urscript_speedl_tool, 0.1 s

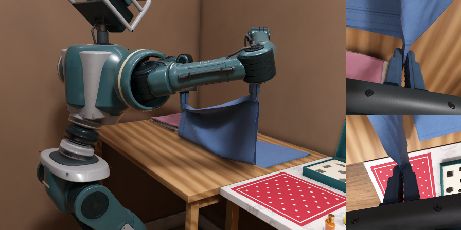R 283 203 1150, -1 100 1, 84 0 55, 4. L 56 313 1515, 1 100 -1, -84 0 -55, 6. Base. Camera 1227, 0 23 97, 100 -2 0

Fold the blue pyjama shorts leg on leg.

speedl(in_tool([-0.044, -0.042, 0.000, -0.01, 0.00, 0.06]), a=5) # right
rq_move(255) # right
speedl(in_tool([0.046, 0.025, 0.001, 0.01, 0.00, 0.03]), a=5) # left
rq_move(238) # left
set_base([0.036, 0.027, 0.05])
